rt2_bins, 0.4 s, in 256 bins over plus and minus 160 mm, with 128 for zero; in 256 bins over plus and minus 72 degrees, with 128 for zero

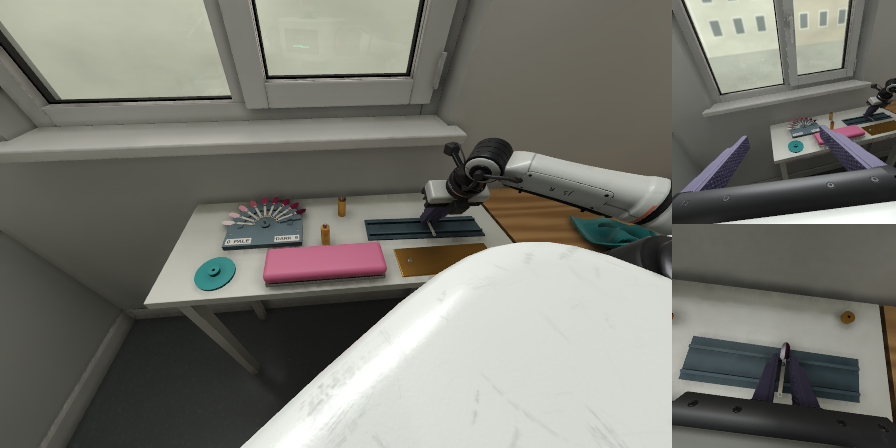R 322 -554 29, 32 -24 -92, -60 -80 0, 20. L 327 237 367, 70 -64 -33, -67 -74 2, 128. Base. Head -40 45. Camera 133 -52 469, 55 -45 -71, -64 -77 0

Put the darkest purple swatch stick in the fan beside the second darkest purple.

0 128 128 129 128 128 128 255 128 128 128 128 128 128 0 128 128 128 128 128
